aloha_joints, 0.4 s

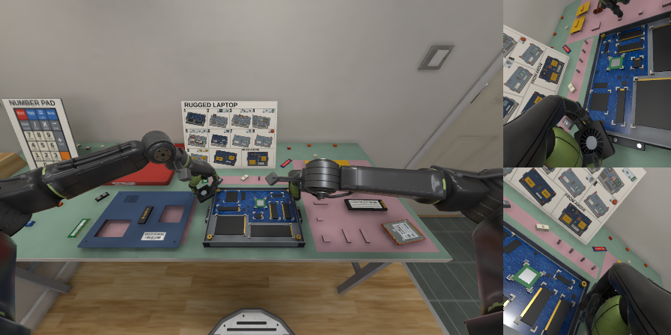R joints 87 45 -94 124 -131 82 -96, 458 -136 874, -1 -1 -100, 100 -2 -1, 0, tips 21 44 80, 17 48 125, 6 44 75, -10 40 66, -22 39 59. L joints 82 51 -84 105 83 -64 4, 480 162 874, -10 12 -99, -63 76 16, 40, tips 15 -21 124, 23 -75 125, 6 -76 125, -10 -43 56, -22 -42 51. Torso joints 347. Base. Head 0 42. Camera 106 0 1322, 74 0 -67, 0 -100 0
[1.433, 0.886, -1.458, 1.836, 1.450, -1.110, 0.078, 0.42, 0.015, -0.021, 0.124, 0.023, -0.075, 0.125, 0.006, -0.076, 0.125, -0.010, -0.043, 0.056, -0.022, -0.042, 0.051, 1.519, 0.789, -1.633, 2.163, -2.293, 1.425, -1.681, 0.00, 0.021, 0.044, 0.080, 0.017, 0.048, 0.125, 0.006, 0.044, 0.075, -0.010, 0.040, 0.066, -0.022, 0.039, 0.059, 0.347, 0.000, 0.000, 0.000, 0.000, 0.734]

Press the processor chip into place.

[1.414, 0.576, -1.456, 1.518, 1.607, -1.210, -0.439, 0.26, 0.021, -0.066, 0.105, 0.021, -0.054, 0.119, 0.005, -0.058, 0.120, -0.010, -0.043, 0.056, -0.021, -0.042, 0.051, 1.561, 1.110, -1.601, 2.244, -2.186, 1.315, -1.918, 0.00, 0.021, 0.044, 0.081, 0.017, 0.049, 0.125, 0.006, 0.044, 0.075, -0.010, 0.040, 0.066, -0.022, 0.039, 0.059, 0.347, 0.000, 0.000, 0.000, 0.001, 0.734]
